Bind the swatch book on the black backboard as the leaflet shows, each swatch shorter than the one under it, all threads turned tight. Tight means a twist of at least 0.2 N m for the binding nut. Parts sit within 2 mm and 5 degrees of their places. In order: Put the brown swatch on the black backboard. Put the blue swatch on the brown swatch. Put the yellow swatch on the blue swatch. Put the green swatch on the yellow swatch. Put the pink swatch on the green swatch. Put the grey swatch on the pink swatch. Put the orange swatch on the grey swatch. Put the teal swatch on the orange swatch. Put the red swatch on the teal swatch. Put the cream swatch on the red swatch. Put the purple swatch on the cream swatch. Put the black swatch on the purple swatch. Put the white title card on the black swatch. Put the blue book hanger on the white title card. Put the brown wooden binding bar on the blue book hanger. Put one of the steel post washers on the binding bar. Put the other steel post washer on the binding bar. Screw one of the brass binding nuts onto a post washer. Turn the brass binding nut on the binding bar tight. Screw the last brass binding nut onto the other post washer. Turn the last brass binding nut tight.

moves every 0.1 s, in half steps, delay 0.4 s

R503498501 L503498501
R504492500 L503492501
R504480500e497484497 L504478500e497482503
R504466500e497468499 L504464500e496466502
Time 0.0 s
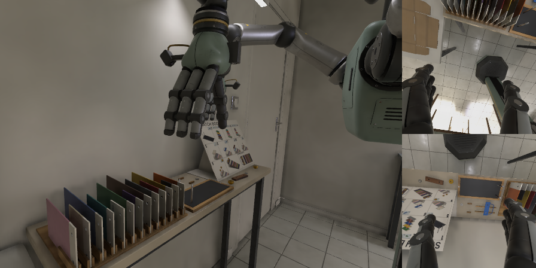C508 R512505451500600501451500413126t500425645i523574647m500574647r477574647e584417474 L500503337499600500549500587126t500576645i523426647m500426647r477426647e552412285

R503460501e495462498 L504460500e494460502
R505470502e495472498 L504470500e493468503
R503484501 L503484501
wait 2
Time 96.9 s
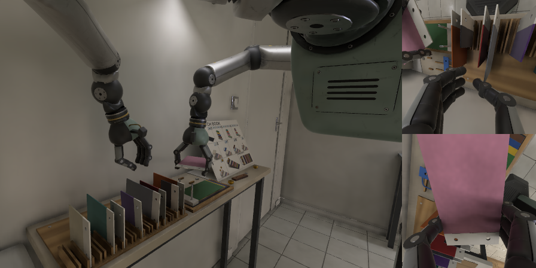C508 R492551423492600499597508479083t500448645i523548646m500548646r477548646e551444463 L448543401522594527442535427014t500516645i523486646m500485647r477486646e444452310

R505510504498534494500 L497506492483500514500
R505522504501526494500 L501502494
R504532502501518497500 L502500496497500502500
R503532501
R502528499500502500500
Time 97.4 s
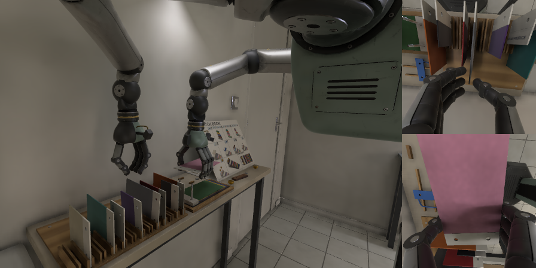C508 R493554424498600500584502446083t500448645i523548646m500548646r477548646e549448462 L445546397503600503438504422014t500516645i523486646m500485647r477486646e447447326

R503516498
hold
hold
hold
L502498499
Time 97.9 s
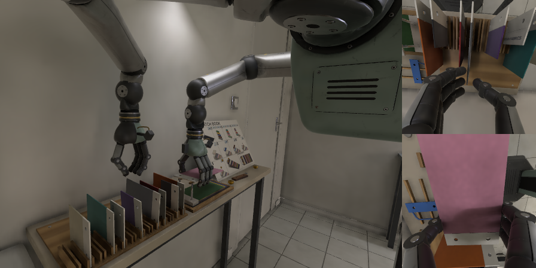C508 R493562424500600500578500437083t500448645i523548646m500548646r477548646e547454461 L445547397501600500438501422014t500516645i523486646m500485647r477486646e448446329

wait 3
R501500502503500501500 L503500501
R499504503504502502500 L504504499
R500506500505502504500 L504508499
R502508499 L504508499501500502500
R503510501 L504508502
R503510501 L506508501
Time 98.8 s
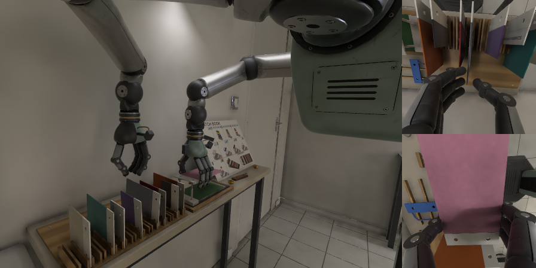C508 R493562425500600501578501437083t500448645i523548646m500548646r477548646e547455461 L445547397501600500438501422014t500516645i523486646m500485647r477486646e448446329

R502508499 L504508499
R503506501 L503506501
R503504501 L503502501
R503500501501500502500
hold
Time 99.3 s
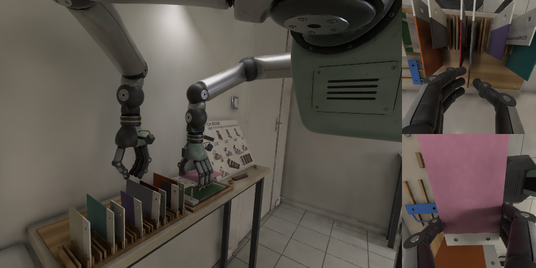C508 R493565425498600503577503437083t500448645i523548646m500548646r477548646e546456460 L446550397500600501438501422014t500516645i523486646m500485647r477486646e448448329

hold
R502502499493500504500t500519499i500491500m500490500r500489500e509498511 L502508499
R502506499487500509500t500507500i500497500m500496500r500496500e525506527 L502518499t500499500i500501500m500502500r500501500
R502510499480500516500t500499500i500500501m500500501r500500501 L504520499t500496500i500505500m500505500r500504500
R502514499476500521500i500501500m500501500r500501500 L504514499
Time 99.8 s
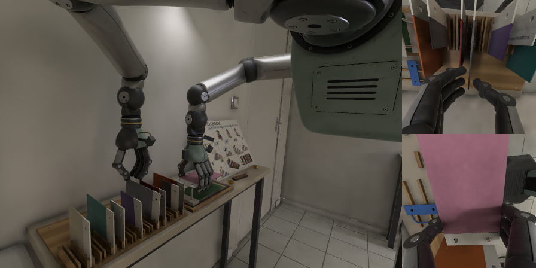C508 R493566425498600503577504437083t500448645i523548646m500548646r477548646e546457460 L446551397500600501438501422014t500516645i523486646m500485647r477486646e448449330

R502510499479500519500i500501500m500501500r500501500 Lt500496500i500504500m500505500r500505500
R502508499485500513500t500501501 L503502501t500496500i500503501m500505500r500505500
Rt500499500i500503500m500502500r500502500 Lt500496500i500503501m500505500r500505500
R502500499497500502500t500495500i500507500m500507500r500508500 Lt500498500i500500501m500505500r500505500
R503498498t500495500i500508500m500508500r500509500 Lt500496498i500501499m500502499r500501499
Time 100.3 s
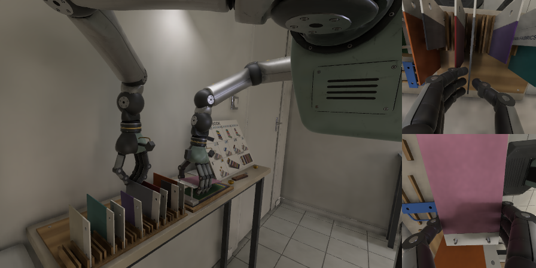C508 R492568424487599490577504436088t500444645i523550647m500550647r477550646e556460468 L446554397500600501438501422008t500514645i523490646m500488647r477488646e448451330

R505500497i500505500m500505500r500505500 Lt500488494i500506497m500505497r500505497
Rt500499500i500501500r500501500 Lt500480489i500511495m500509495r500509495
R503502498t500501500 Lt500479488i500512494m500511494r500510495
Rt500502500m500499500r500499500 Lt500479489m500511495r500510496
R503498498t500499500i500501500m500501500r500500501 Li500512494
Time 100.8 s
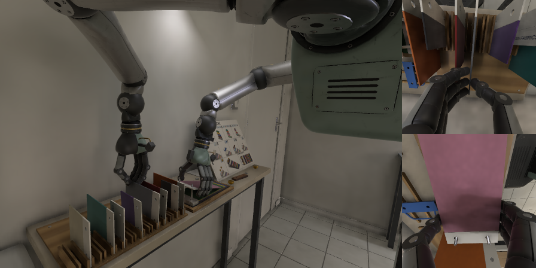C508 R492569424481597482577504436097t500441645i523556647m500556646r477556646e561463471 L446555397500600501438501422000t500511645i523493647m500494647r477494647e448451330

R503488501503500498500t500496500i500504500m500504500r500504500
R503480501507500493500t500495500 L502496499t500480489r500510495
R503470501515500483500 L502484499e502486503
R503468501522498476500t500498500i500502500m500502500 L502468499
R500470500522498478500r500501500 L501442497
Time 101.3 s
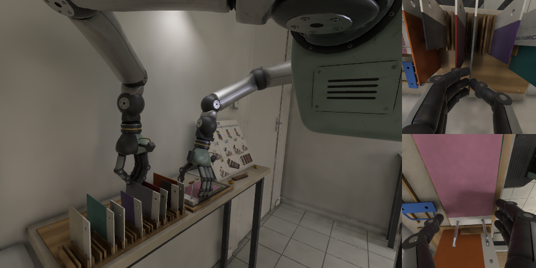C508 R493570424481597482577503436099t500441645i523558647m500557646r477558646e561463471 L446555397500600501438501422000t500509644i523494646m500494646r477494646e448451330

R502478499518500483500 L502418496
R503486501511500491500 L503398501e508442490
L506394501e516426494
L504412502502500499500e516438494
L506440501
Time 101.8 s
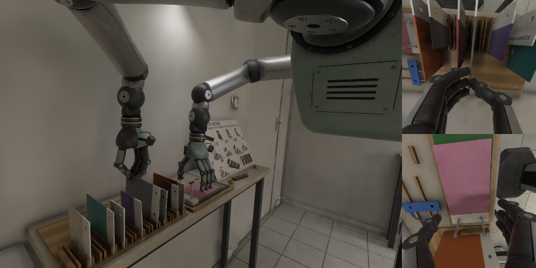C508 R493563425496600496578501437108t500436645i523562647m500562647r477562646e550456464 L446548397500600501438501422000t500509644i523494646m500494646r477494646e448447329

L503470501501500497500
L502490499
hold
L502498499
hold
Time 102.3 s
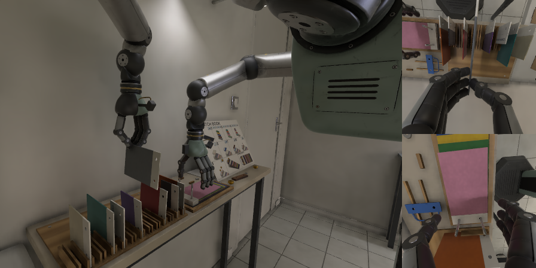C508 R494562425500600500578500437108t500436645i523562647m500562647r477562646e547454461 L446525397501600502438502422000t500509644i523494646m500494646r477494646e451431325

hold
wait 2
R502482499500498500500 L504502502507500496500
R502462499500494500500 L506504506513500491500
R501440497499486503500 L510506508520500484500
R500424493499476503500e510444501 L514508510527500479500
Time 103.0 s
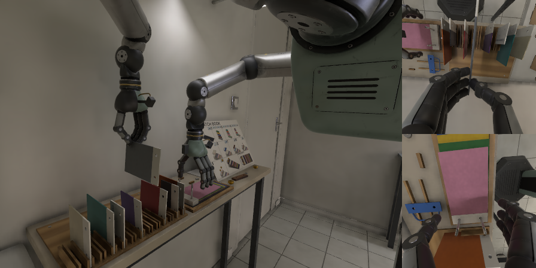C508 R493562425500600500578500437108t500436645i523562647m500562647r477562646e547454461 L446524397502600502438503422000t500509644i523494646m500494646r477494646e451431325

R500416493499468503500 L515508512530500477500i500513493
R499416491499464503500 L513510513529500475500
R498418494498464504500 L513510513529500475500
R499422496498464504500 L513510515532500476500
R498436494501464504500 L514512514532500476500
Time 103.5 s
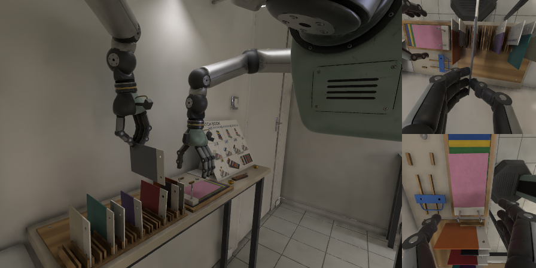C508 R493550424499600500584501446108t500436645i523562647m500562647r477562646e549446461 L448526400512598517439521423000t500509644i523494646m500494646r477494646e447436316

R498454494501464504500 L514512514530500477500
R498474494498464504500 L514512514530500477500e502544470
R499490496498464504500 L514510514529500475500
R499498496501464504500 L516510516529500475500
R499498496501464504500 L518512519532500476500
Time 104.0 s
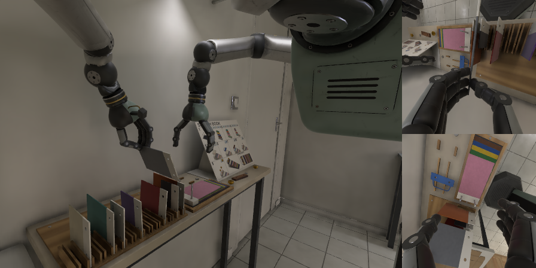C508 R492529422495600499597505477108t500436645i523562647m500562647r477562646e554432461 L451529404533584543448554434000t500509644i523495645m500494646r477494646e445449301

R499498496499464506500e503490498 L519512521532498476500
R499496496498464504500 L521512520530498477500
R501496494498464504500 L522510522530500477500
R501498494499462506500 L523510523531500474500
R499500496499464506500 L521512524531500474500
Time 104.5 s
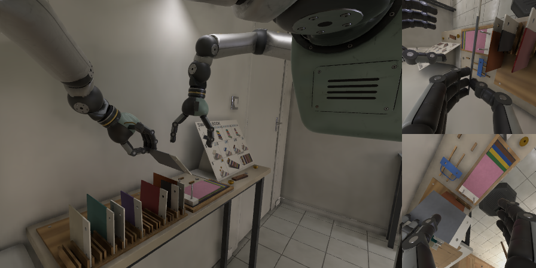C508 R491526421492600496599508512108t500436645i523562647m500562647r477562646e555429461 L455532409550560563463580453000t500509644i523495645m500494646r477494646e445462294

R499500496501464504500 L520512523530500477500
R499502496499464506500 L517508518524498482500
R499506496498466504500 L513504513515498487500
R502506496498464504500 L509500506510500493500
R501506497501466504500
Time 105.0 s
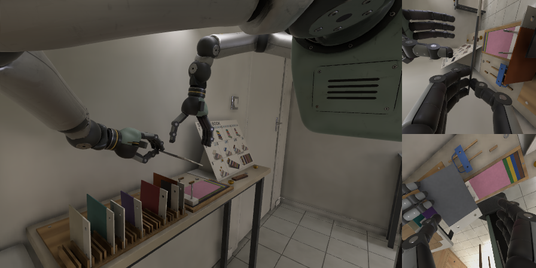C508 R490525419490599492588512545108t500436645i523562647m500562647r477562646e556427461 L460534415560527575483596479000t500509644i523495645m500494646r477493646e447479294

R502504499501474504500
R501502497499482503500
R503500498498490501500
hold
hold
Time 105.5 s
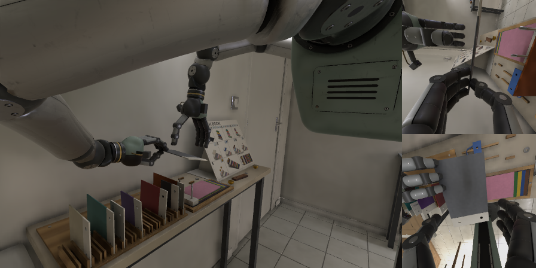C508 R489527418490599488568515572108t500436645i523562647m500562647r477562646e556427461 L463536418562510578493599492000t500509644i523495645m500494646r477493646e450488296

hold
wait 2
R502510499501502504500t500501500i500499500
R502522496498504508500
R502536496497504509500
R499542496497504509500t500502500i500499500m500498500r500498500
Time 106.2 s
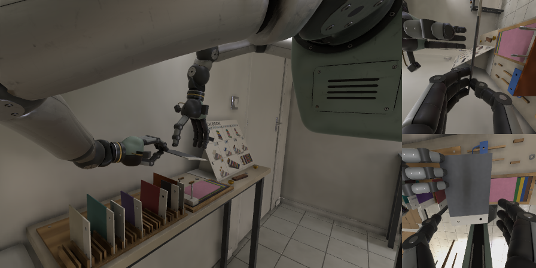C508 R489527418490599487561517577108t500436645i523562647m500562647r477562646e556427461 L463536418562510578493599492000t500509644i523495645m500494646r477493646e450488296

R498542494t500505500i500496500m500495500r500494500
R498536494i500495500m500495500
R497524495i500495500m500495500r500494500
R499514496t500503500i500495500m500495500r500495500
R502506499i500496500
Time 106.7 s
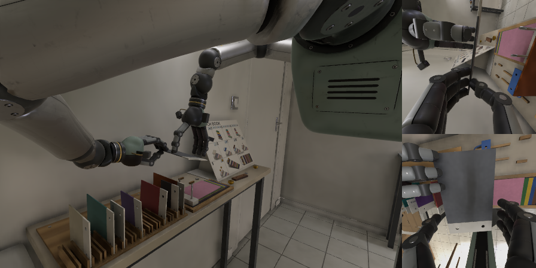C508 R488535417484598485562522575107t500437645i523561647m500562647r477562646e557433464 L463536418562510578493599492000t500509644i523495645m500494646r477493646e450488296

Rt500503500m500497500
Rt500503500
Rt500504500i500497500m500497500r500496500
Rt500512501i500493500m500492500r500492500
Rt500521500i500488500m500488500r500487500
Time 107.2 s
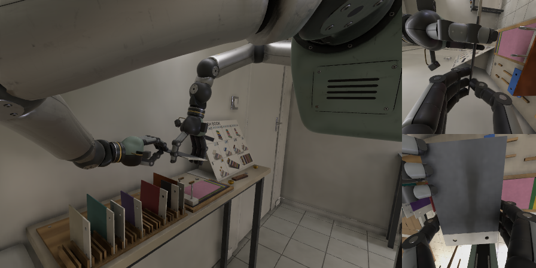C508 R487541416483597485562522575095t500442645i523554647m500554646r477554646e554437464 L463536418562510578493599492000t500509644i523495645m500494646r477493646e450488296

Rt500525499i500487500m500487500r500486500
hold
Rt500525498i500487500m500486500r500485500 Lt500481490r500511495
hold
hold
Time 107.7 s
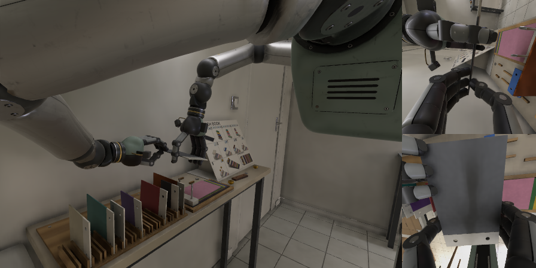C508 R487541416483597485562522575085t500447645i523550646m500550646r477550646e555437464 L463536418562510578493599492000t500509644i523495645m500494646r477493646e450488296

hold
Lt500485493i500510496m500508497r500508497
Lt500495498i500503499m500503499r500503499
Lt500501500i500499500m500499500r500499500
hold
Lt500501499i500499499
Lm500499499r500499499
Lt500502500i500497500m500497500r500497500
Lt500504500i500496500m500496500r500496500
hold
Li500496500m500496500r500497500
L502498499t500502501i500496501r500497501
R508500504e503496501 L497496492t500503501i500495501m500495500r500496500
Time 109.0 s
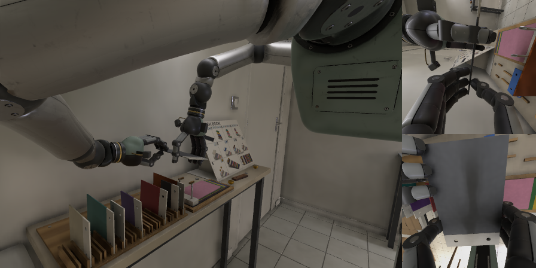C508 R487541416483597485562522575082t500448644i523548646m500549646r477549646e555437464 L463536418562510578493599492002t500512644i523492645m500492646r477491646e450488296

R512502511500502500500 L492494484498500501500
R514504514500512500500 L488494479493500504500r500497500
R513506513501522497500 L488494479488500511500
R511508509499530496500 L496496486478500517500i500499500e487448495
R507508507499534496500 L504500495471500522500e484440506
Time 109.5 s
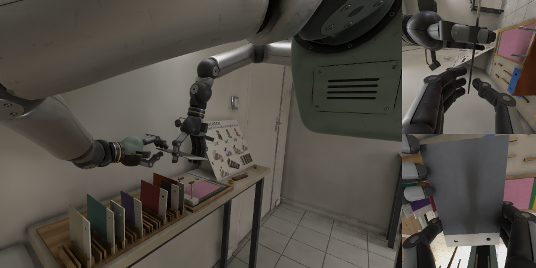C508 R487542416483597485562522575082t500449644i523548646m500549646r477549646e555436464 L462535418562510578493599492012t500516644i523487646m500486646r477486646e450488295

R506510506500534493500 L508502497471500525500
R508510504500536493500 L509504496471500525500
R507508503501536494500 L508504497468500524500
R505508504499536496500 L509504499468502524500
R506510506499538496500 L509502499469502526500
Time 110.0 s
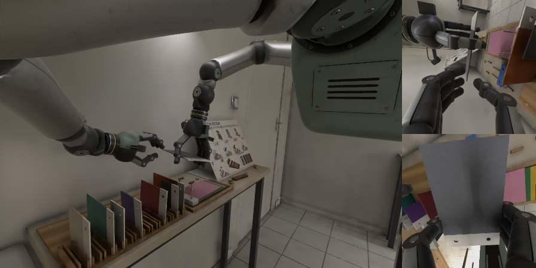C508 R490544419483598489578520560082t500449644i523548646m500549646r477549646e556438465 L459535413559529575482596477016t500518645i523484646m500484646r477484646e447478292

R506510506500538493500 L509504499469500526500
R506508506500536493500 L509504499468500524500e493450551
R508508504501536494500 L508506497468500524500
R508508504499536496500 L507506500469500526500
R505508504499534496500 L509508499469500526500
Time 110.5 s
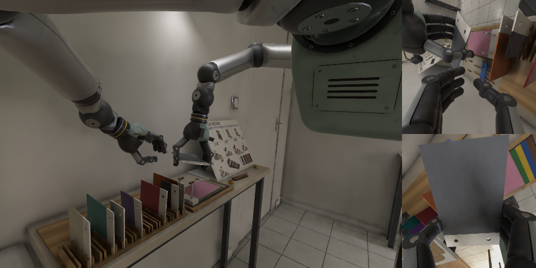C508 R491547421486599494594515529082t500449644i523548646m500549646r477549646e554442465 L461538412549561562462579452016t500518645i523484646m500484646r477483646e445465297

R503508505501536494500 L511508498469500526500
R505508504500536493500e486510490 L510508501469500526500
R507508503500536493500e491506494 L509510499468500524500
R506508506501536494500 L509510499468500524500
R506510506501536494500 L510510501469500526500
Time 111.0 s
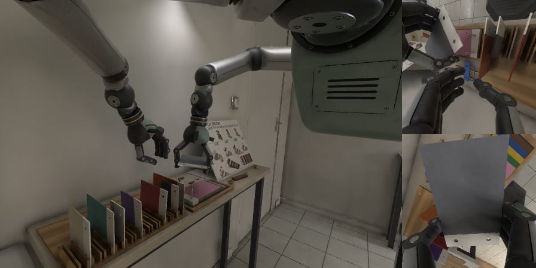C508 R492549422490599497599510496082t500449644i523548646m500549646r477549646e552445464 L462540412532586541447552433016t500518645i523484646m500484646r477483646e444454310

R506508506499536496500 L510510501471500525500
R505508504499536496500 L509508499475500520500
R505512504501534494500 L506504498483500514500
R503522501499528496500 L503502498
R503532501499518496500 L501500497498500501500
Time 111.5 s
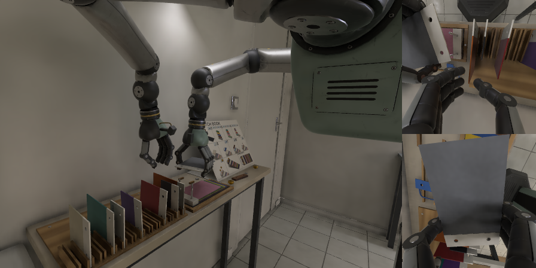C508 R493552424495600500592504462082t500449644i523548646m500549646r477549646e550448462 L463544411510598514439518423016t500518645i523484646m500484646r477483646e449446332

R502534499
R502526499500502500500
R503514501
L504498499
hold
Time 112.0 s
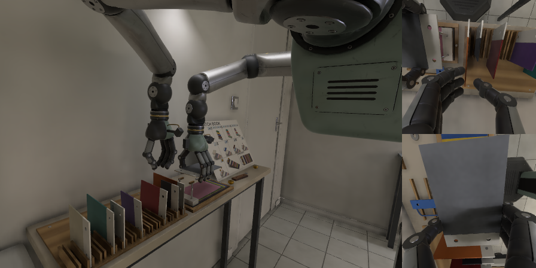C508 R494558425500600500578500438082t500449644i523548646m500549646r477549646e548453462 L464545411500600501438501421016t500518645i523484646m500484646r477483646e454444343

hold
hold
hold
hold
L501498497
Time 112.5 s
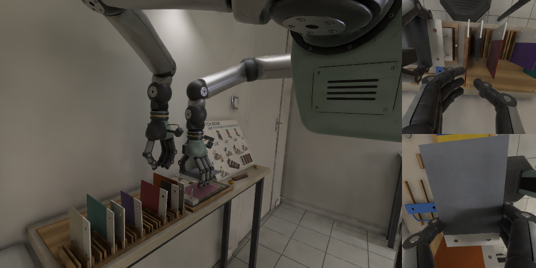C508 R494562425500600500578500437082t500449644i523548646m500549646r477549646e548456461 L464545411500600501438501422016t500518645i523484646m500484646r477483646e454444343

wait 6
R502500499
R501504497503500501500
R499508498
R499508498504502502500
R499508498
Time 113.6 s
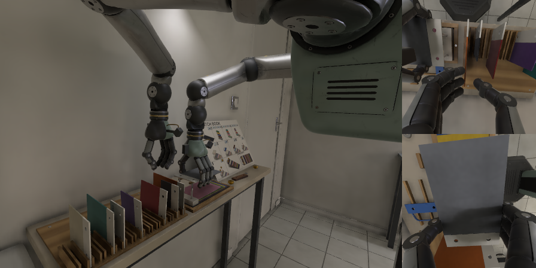C508 R494562425500600500578500437082t500449644i523548646m500549646r477549646e548456461 L464545410500600501438501422016t500518645i523484646m500484646r477483646e454444343

R502510499
R502510499
R502508499
R502504499
hold
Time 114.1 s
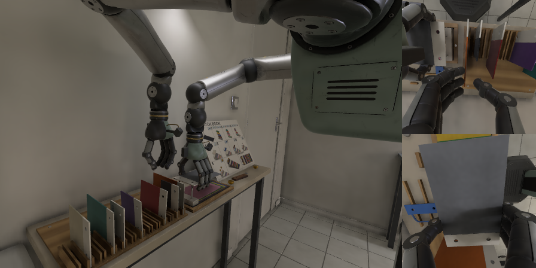C508 R493564425499600502577502437082t500449644i523548646m500549646r477549646e546457460 L464545410500600501438501422016t500518645i523484646m500484646r477483646e454444343

hold
R502500499497500502500t500518500i500490501m500490501r500489501
R502502499490500507500t500506500i500497500m500496500r500496500
R502504499485500513500t500499500i500500501m500500501r500500501
R502506499480500516500i500501500m500501500r500501500
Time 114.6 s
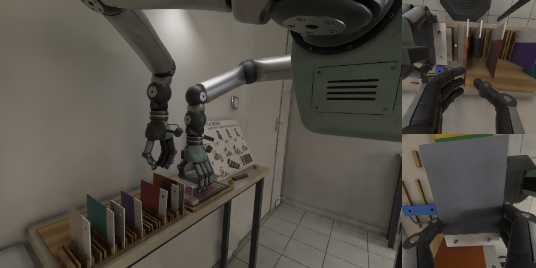C508 R493566425499600502577502437082t500449644i523548646m500549646r477549646e546459460 L464545410500600501438501422016t500518645i523484646m500484646r477483646e454444343

R502506499476500518500e554520541
R501506497476500518500t500501501i500501500m500501500r500501500
R501504497483500514500t500499501i500502500m500502500r500502500
R501502497488500511500t500495501i500507500m500508500r500508500
Rt500495500i500508500m500508500r500508500
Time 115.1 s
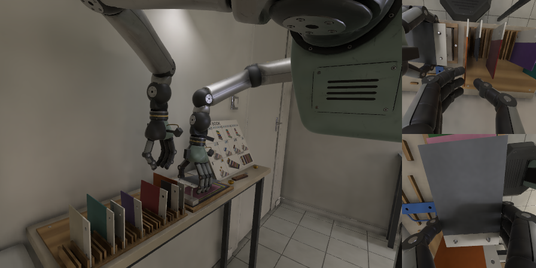C508 R492568424489599490577502436088t500445644i523550646m500551646r477551646e553461466 L464545410500600501438501422016t500518645i523484646m500484646r477483646e454444343

Rt500496500i500506500m500505500r500505500
R503498498t500499500i500501500m500501500r500500501
R503500498t500501500m500499500
R505502497
R505502497r500499500
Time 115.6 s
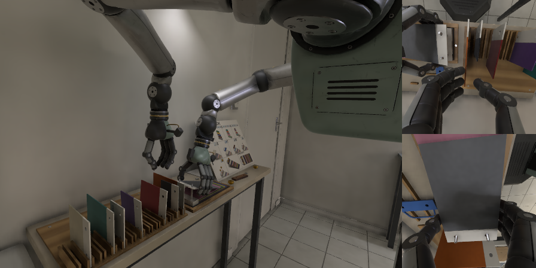C508 R492569424480595478577501436100t500441645i523557646m500558646r477558646e564465473 L464545411500600501438501422016t500518645i523484646m500484646r477483646e454444343

R503502498
Rt500498500i500502500m500501500r500502499
R502496499t500495500i500504500m500504500r500505499
R502488499503500498500r500505500
R502482499510500493500i500503500
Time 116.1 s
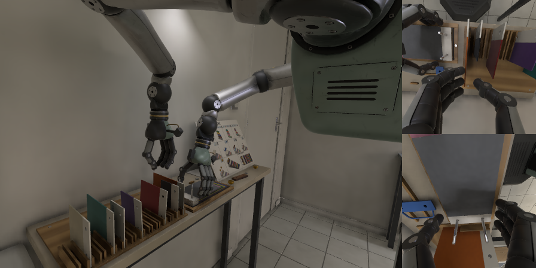C508 R493569423480595478577501436099t500441645i523558646m500558646r477557647e564466473 L464545411500600501438501422016t500518645i523484646m500484646r477483646e454444343

R502476499517500486500
R502476499523498480500
R502476499524498479500
R503480501521500481500
R503486501514500486500
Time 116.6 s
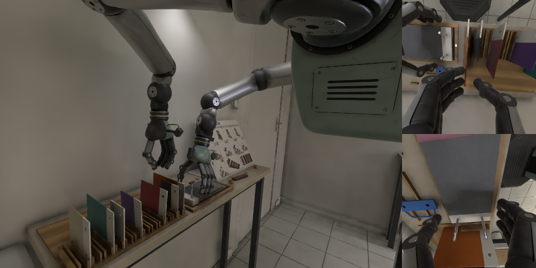C508 R493567424484597483577502436107t500437645i523561646m500561646r477562646e562464472 L464545411500600501438501422016t500518645i523484646m500484646r477483646e454444343

R503492501509500492500
R503496501
hold
hold
hold
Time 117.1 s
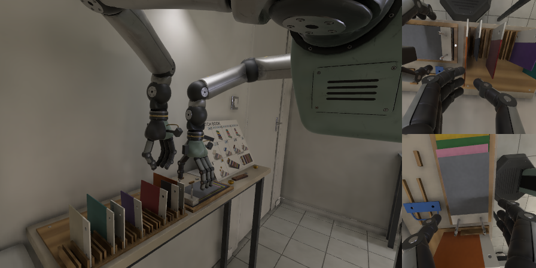C508 R493562424500600500578500437107t500436645i523562646m500561646r477562647e548457462 L464545410500600501438501422016t500518645i523484646m500484646r477483646e454444343

hold
hold
R502500496
hold
R502498499
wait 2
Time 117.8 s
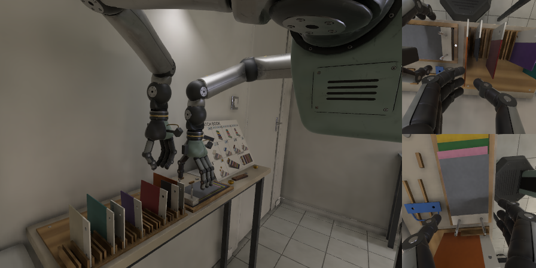C508 R493562424500600500578500437107t500436645i523562646m500561646r477562647e547456461 L464545410500600501438501422016t500518645i523484646m500484646r477483646e454444343

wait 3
R507482507500498500500e504484507 L508508504e506500513
R516462516499494503500e520470515 L511518509
R522440526499486503500e534454525 L511526509
R528424532499476503500 L511532505
R529414536499468503500 L506532501
R531416535499464503500 L502528499t500499500i500501500m500501500r500501500
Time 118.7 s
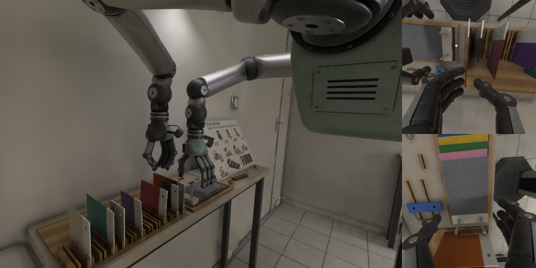C508 R494559425500600500578500438107t500436645i523562646m500561646r477562647e548455461 L464547411500600501438501422016t500518645i523484646m500484646r477483646e454444344

R530414533501462504500 L501518497t500495500i500504500m500504500r500504500
R528418532499464503500 L503510498
R523434528499472503500 L502502499i500505500m500504500r500504500
R517454518499480503500 Lt500495500i500505500m500504500r500504500
R509476506 Lt500495500i500505500m500504500r500504500
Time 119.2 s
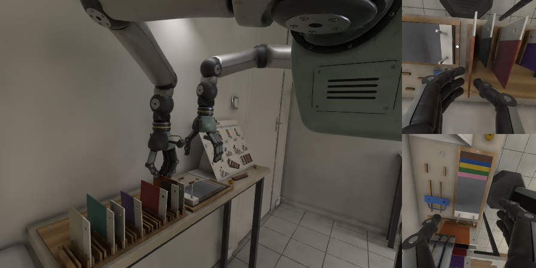C508 R501539434496600499592503461107t500436645i523562646m500561646r477562647e561441469 L466555413500600500438501422016t500517645i523484646m500484646r477484646e455449347

R503492501 Li500505500m500504500r500504500
Lt500495500i500505500m500504500r500505500
Lt500501500i500501500m500504500r500505500
Lt500501500m500505500r500502500
Lt500494498i500503499m500502499r500502499
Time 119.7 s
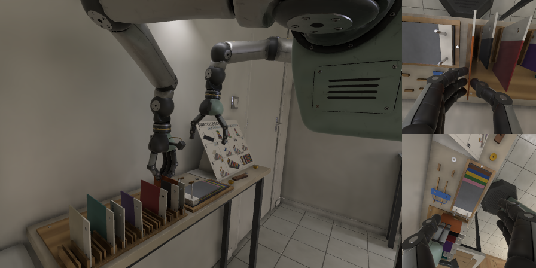C508 R506526440494600498598505480107t500436645i523562646m500561646r477562647e572432473 L466556413500600501438500422003t500511645i523491647m500490646r477490646e455450347

Lt500484492i500508496m500505497r500505497
Lt500476487i500512494m500508495r500510495
Lt500476486i500513494m500511494r500511494
L501496497m500511495
L501486497t500478487r500511495
